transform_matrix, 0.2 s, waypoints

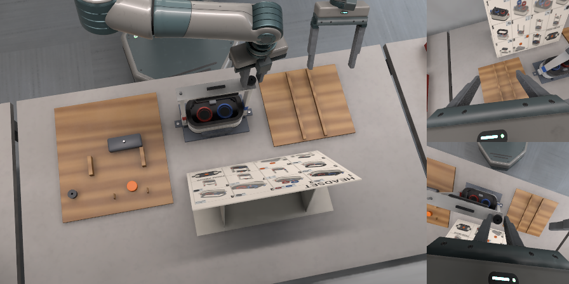R 644 26 239, 0 0 -100, 1 100 0, 34. L 666 257 222, 55 -18 -82, -30 -95 0, 105. Camera 1052 -258 1218, -27 12 -95, 35 94 2
right matrix: -1.000 0.010 0.004 0.644 0.010 1.000 0.002 0.026 -0.004 0.002 -1.000 0.239; gripper: 0.034
left matrix: 0.780 -0.303 0.548 0.666 -0.245 -0.953 -0.178 0.257 0.576 0.005 -0.817 0.222; gripper: 0.105

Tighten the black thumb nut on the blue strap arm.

right matrix: -0.839 -0.544 0.001 0.645 -0.544 0.839 0.003 0.027 -0.003 0.002 -1.000 0.238; gripper: 0.019
left matrix: 0.780 -0.303 0.548 0.666 -0.245 -0.953 -0.178 0.257 0.576 0.004 -0.818 0.222
